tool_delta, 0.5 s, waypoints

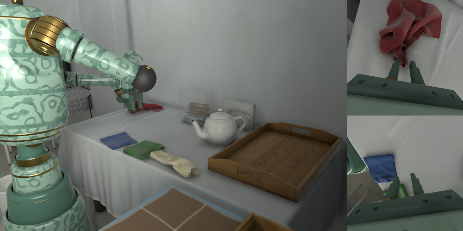R -187 354 1237, 0 100 0, 76 0 65, 30. L -265 464 1569, 36 91 23, 76 -14 -64, 26. Base. Camera 495, -1 31 95, 100 5 0

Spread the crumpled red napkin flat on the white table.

R500500500 L501500500500500500488 B500500500
